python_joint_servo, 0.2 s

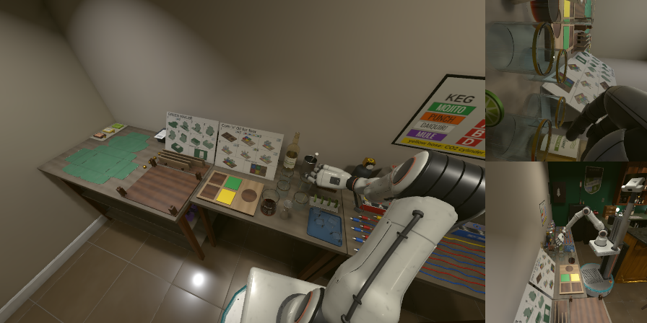R joints 29 37 105 62 75 137, 706 -91 130, 81 12 -58, -10 99 6, 65, tips 21 7 177, 21 125 178, 9 62 105, -14 57 94, -31 55 85. Torso joints 566. Base. Camera 22 175 817, 70 17 -69, 24 -97 0
arm.servo_j([0.499, 0.653, 1.830, 1.077, 1.303, 2.388])
arm.gripper.move(0.065)
arm.move_thumb(0.021, 0.007, 0.177)
arm.move_index(0.021, 0.125, 0.178)
arm.move_middle(0.009, 0.062, 0.105)
arm.move_ring(-0.014, 0.057, 0.094)
arm.move_little(-0.031, 0.055, 0.085)
torso.move(0.566)
base.move(0.000, 0.000, 0.000)

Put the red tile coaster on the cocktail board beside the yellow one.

arm.servo_j([0.548, 0.634, 1.859, 1.210, 1.199, 2.372])
arm.move_index(0.021, 0.126, 0.178)
arm.move_little(-0.030, 0.056, 0.084)
